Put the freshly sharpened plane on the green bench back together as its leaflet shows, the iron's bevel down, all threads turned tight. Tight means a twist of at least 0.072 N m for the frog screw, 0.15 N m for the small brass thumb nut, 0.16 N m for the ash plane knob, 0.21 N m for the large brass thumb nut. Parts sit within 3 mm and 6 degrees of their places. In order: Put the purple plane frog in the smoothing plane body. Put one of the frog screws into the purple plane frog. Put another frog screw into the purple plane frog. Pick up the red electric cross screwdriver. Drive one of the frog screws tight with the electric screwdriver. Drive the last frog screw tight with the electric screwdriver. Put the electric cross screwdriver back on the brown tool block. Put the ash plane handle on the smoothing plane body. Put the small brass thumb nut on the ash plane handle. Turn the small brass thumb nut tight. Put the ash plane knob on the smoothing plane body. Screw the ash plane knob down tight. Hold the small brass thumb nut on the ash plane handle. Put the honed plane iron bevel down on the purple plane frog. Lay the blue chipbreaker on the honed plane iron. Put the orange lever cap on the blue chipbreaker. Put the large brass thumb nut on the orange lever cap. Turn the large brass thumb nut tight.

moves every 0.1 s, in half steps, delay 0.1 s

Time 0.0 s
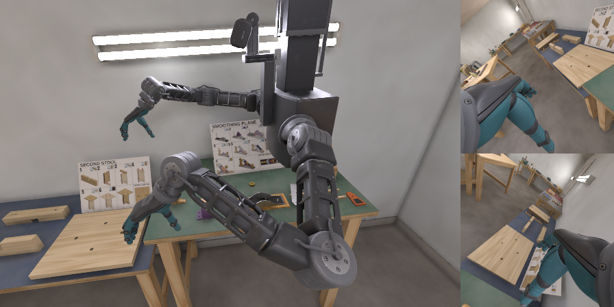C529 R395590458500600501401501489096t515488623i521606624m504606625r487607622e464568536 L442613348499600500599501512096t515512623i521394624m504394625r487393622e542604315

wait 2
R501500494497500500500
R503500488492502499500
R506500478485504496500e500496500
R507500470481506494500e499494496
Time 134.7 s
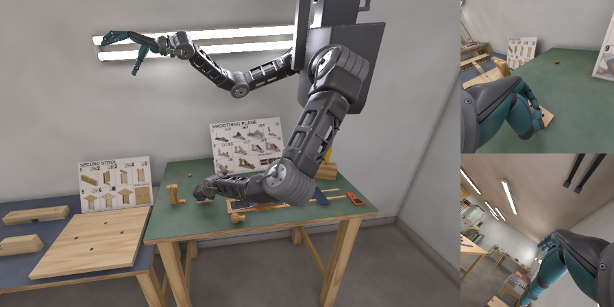C529 R407510441422557473446418481096t515488623i521606624m504606625r487607622e508551517 L463666443514593534591502458000t518465606i519446607m506456568r490459561e533582354

L500390500
L506392498499504498500
L523400498497512502500
L540414493495522506500t500499500i500501500r500500499
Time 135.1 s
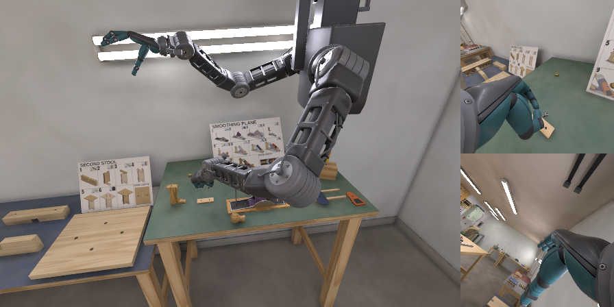C529 R407510441422557473446418481096t515488623i521606624m504606625r487607622e508551517 L464645443514593534590502457000t518464606i520448607m506457568r490459561e533576346

L554440489494530509500t500499500i500501500
L562464489493536510500t500496501i500501501m500500506r500501505
L564484489492536509500
L564490489492536509500t500496501
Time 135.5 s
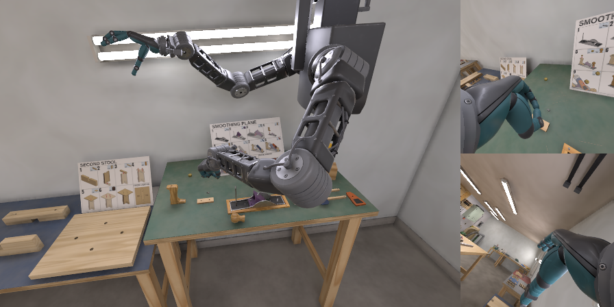C529 R407510441422557473446418481096t515488623i521606624m504606625r487607622e508551517 L475634441513596526579506439000t518461606i519448608m506457572r490460564e534568338

L566496488493536510500t500499499
L559498488493532510500t500498498i500503498m500500498r500499498
L535500494495520506500t500498498m500500497r500500497
Lm500500497r500500497
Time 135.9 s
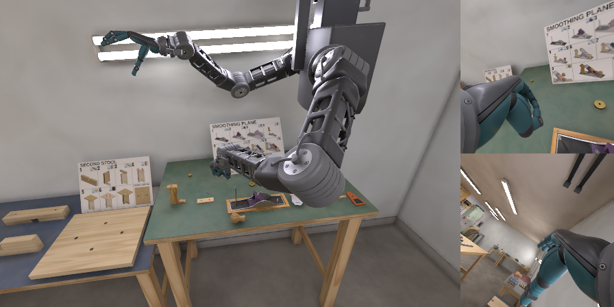C529 R407510441423557473446418481096t515488623i521606624m504606625r487607622e508551517 L487633438511598518562507422000t518460606i519449608m506457573r490460565e537562332

Lm500500497r500500497
L494504502500500500500r500499498
L471530512t500501500i500499500m500500499r500499500
L444558525t500507501i499491500m500500502r500500503
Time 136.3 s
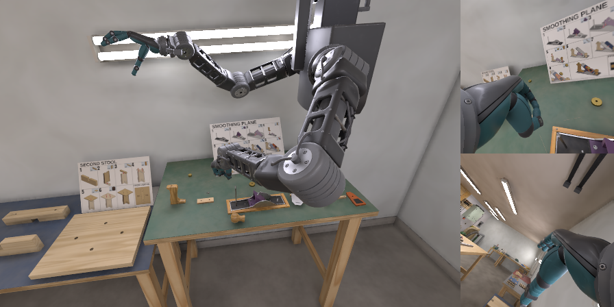C529 R407510441423557473446418481096t515488623i521606624m504606625r487607622e508551517 L487634438510598517561507421000t518460606i519449607m507457569r490459561e537562332

L427574533t500510500i498487500m500500505r500501504
L425576534t500509500m500501503
L429572529m500500502r500500502
L436564525i500498500
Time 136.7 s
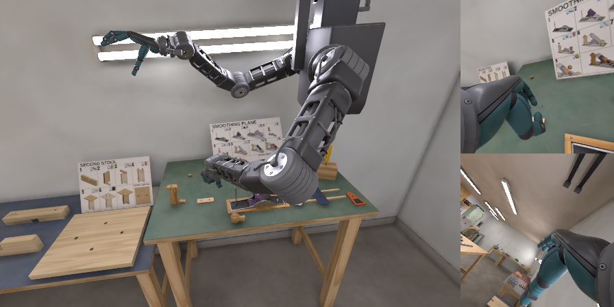C529 R407510441422557473446418481096t515488623i521606624m504606625r487607622e508551517 L473648444511598517561507421009t517470606i518436608m507457573r490460565e529570343

L456544518
L476524511
hold
L497502500
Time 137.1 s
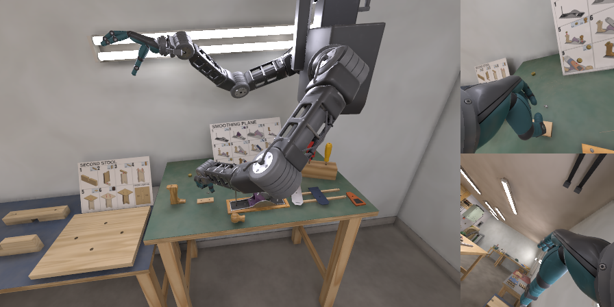C529 R407510441422557473446418481096t515488623i521606624m504606625r487607622e508551517 L465656448511598517561507421010t518471606i518435608m507457574r490460566e524574353

hold
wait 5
L503500500
hold
hold
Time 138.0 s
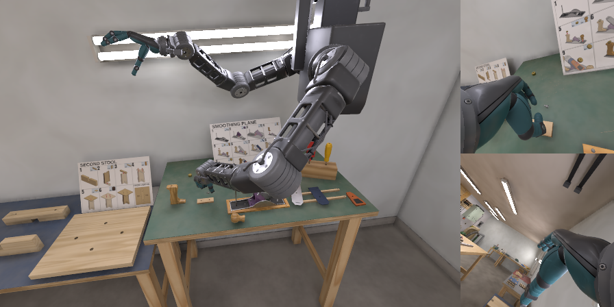C529 R407510441422557473446418481096t515488623i521606624m504606625r487607622e508551517 L465656448511598517561507421010t518471606i518435608m507457574r490460566e524574353

hold
B499500499
B495499489
B487497472
B478495453
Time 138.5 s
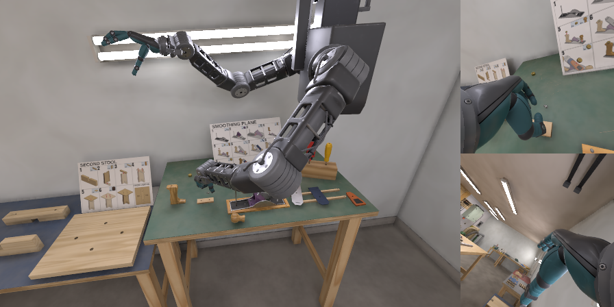C529 R407510442422557473446418481096t515488623i521606624m504606625r487607622e509551518 L466656449511598516560507420010t518471606i518435608m507457574r490460566e524574354

B472493443
L503502500 B471492442
B476493451
B485495467
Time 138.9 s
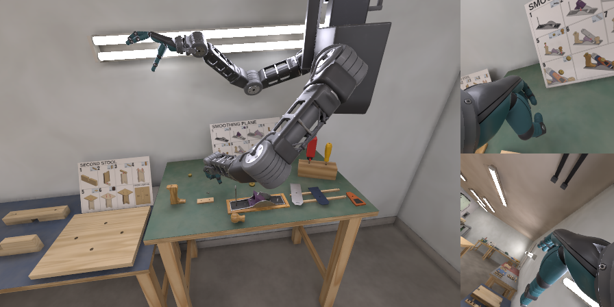C529 R417510470419557485444418489096t515488623i521606624m504606625r487607622e529551530 L476656468513598515548507413010t518471606i518435608m507457574r490460566e520574365

hold
hold
hold
hold
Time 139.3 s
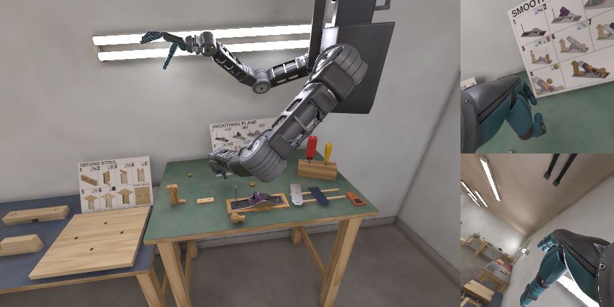C529 R423510481418557489444418492096t515488623i521606624m504606625r487607622e538551534 L481656475514598514543507410010t518471606i518435608m507457574r490460566e519574371

hold
hold
L495504494499476498500
L491510492499454498500
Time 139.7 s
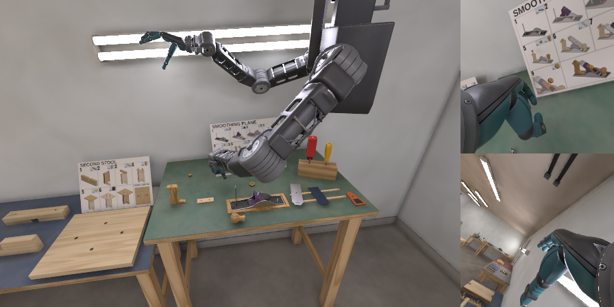C529 R422510481419557489444418492096t515488623i521606624m504606625r487607622e537551534 L481656475514598514543507410010t518471606i518435608m507457574r490460566e519574370

L490512487499442498500
L489512488497440500500
L485510486497438500500
L486512488498438501500
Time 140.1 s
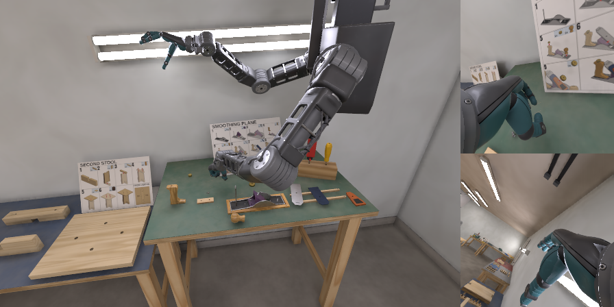C529 R422510481419557489444418492096t515488623i521606624m504606625r487607622e537551534 L479658473510598517572505430010t518471606i518435608m507457574r490460566e528582369

L485512486498438501500
L486512488497438500500
L484512489497438500500
L486512488497438500500
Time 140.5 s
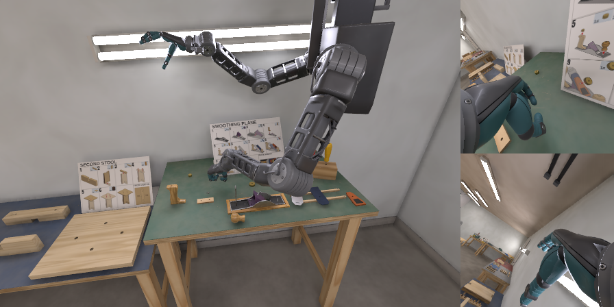C529 R422510481419557489443418492096t515488623i521606624m504606625r487607622e537551534 L476660470503598520594504467010t518471606i518435608m507457574r490460566e540593373

L487512490497440500500
L487512490497440500500
L484512489499438498500
L486512488499438498500e515516564
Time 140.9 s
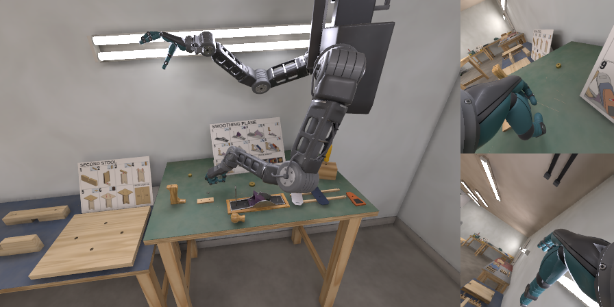C529 R422510481419557489444418492096t515488623i521606624m504606625r487607622e537551534 L473663468495598518600503508010t518471606i518435608m507457574r490460566e549599384

L486512488499438498500e507510565
L484512489499440498500
L486512491499440498500
L487512490499440498500
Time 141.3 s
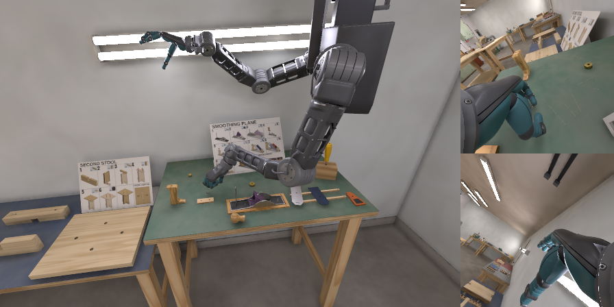C529 R422510481419557489444418492096t515488623i521606624m504606625r487607622e537551534 L470665465489598516587502549010t518471606i518435608m507457574r490460566e551602397

L484510489499438498500
L484510489499440498500
L486510491499442498500e469480561
L488510491499450498500e458476544
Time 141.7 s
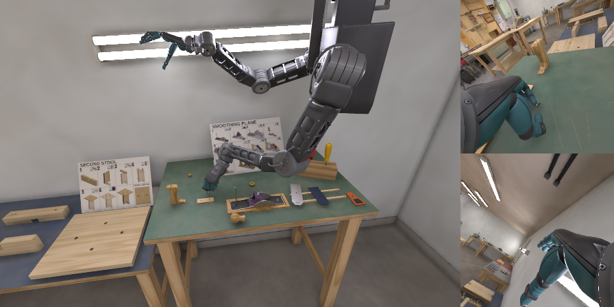C529 R422510481418557489444418492096t515488623i521606624m504606625r487607622e537551534 L467667463485598510559500581010t518471606i518435608m507457574r490460566e549601412

L490506493500464500500e462480526
L496504495500480500500e476488511
L502502499
hold
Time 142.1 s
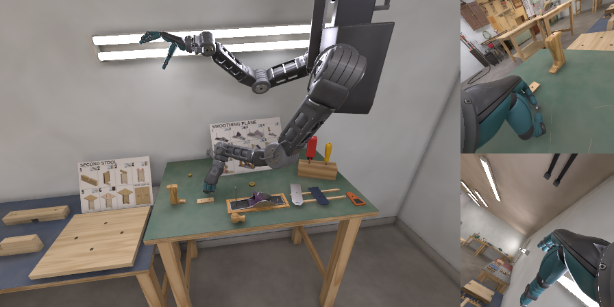C529 R422510481418557489444418492096t515488623i521606624m504606625r487607622e537551534 L465669462483598506536500593010t518471606i518435608m507457574r490460566e543597418

hold
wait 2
L496508488500502500500
L493514478498504501500
L494518475
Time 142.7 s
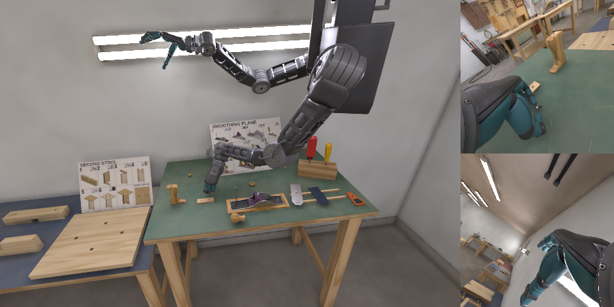C529 R422510481418557489444418492096t515488623i521606624m504606625r487607622e537551534 L465669461483598506536500593010t518471606i518435608m507457574r490460566e542597417

L498518487498502501500
L499516498
L500510500
L500506500
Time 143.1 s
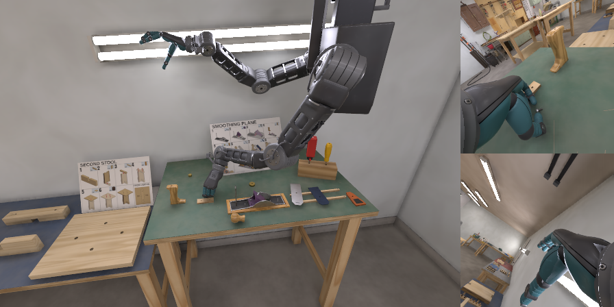C529 R422510481419557489444418492096t515488623i521606624m504606625r487607622e537551534 L464672458483598505537501593010t517471606i518435608m507457574r490460566e542597416

hold
L502506499
Lt501501502
hold
Li499500501
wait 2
L502502499t501496501i501505500
L503498500
L503498500i501505500
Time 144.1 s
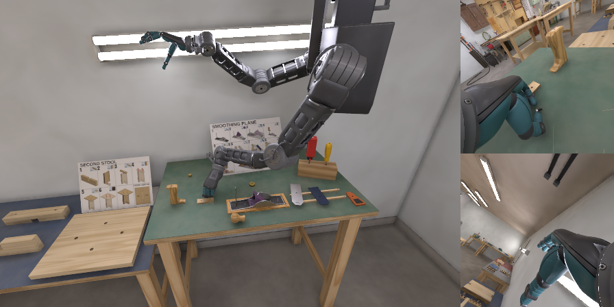C529 R422510481419557489444418492096t515488623i521606624m504606625r487607622e537551534 L464672458483598506537501593007t517469606i518438608m507457574r490460566e542597416

L500498500t500497500i500505500
Li500505500
Lt500502500i501505500
Lt500504500i501505500
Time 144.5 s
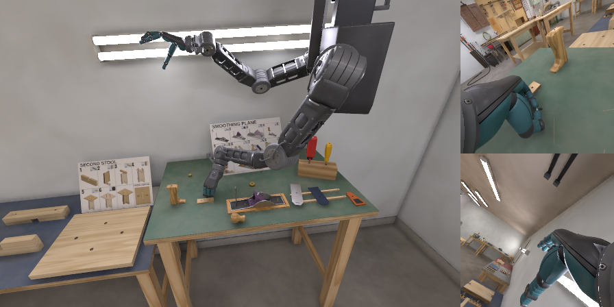C529 R422510481418557489444418492096t515488623i521606624m504606625r487607622e537551534 L464672458483598505537501593000t518465607i519444608m507457574r490460566e542598416

Lt500500499i500501499
Lt500496498i500501498m500500498r500500498
Lt500496499i500501499m500500497r500500497
Lm500500497r500500497
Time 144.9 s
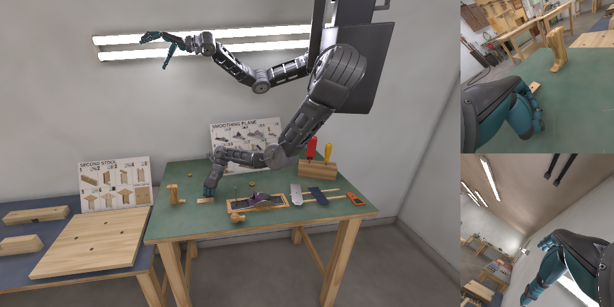C529 R422510481418557489444418492096t515488623i521606624m504606625r487607622e537551534 L464672458483598505537501593000t518466606i519446607m507457573r490460565e542597416

Lm500500497r500500497
Lt500498500i500503499r500499498
Lm500500498r500499498
Lt500498499
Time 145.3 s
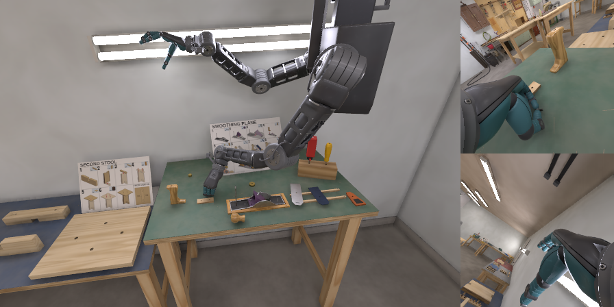C529 R422510481419557489444418492096t515488623i521606624m504606625r487607622e537551534 L464672458483598505537501593000t518465606i519446608m507456569r490459561e542597416

hold
hold
L500494500
L500486500
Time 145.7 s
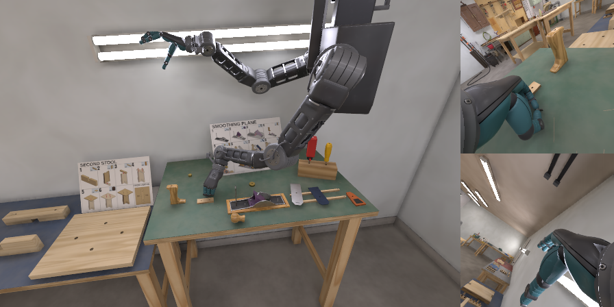C529 R422510481419557489444418492096t515488623i521606624m504606625r487607622e537551534 L464672458483598505537501593000t517465606i519446608m507456568r490459561e542598416

L500482500
L500484500
L500490500
hold
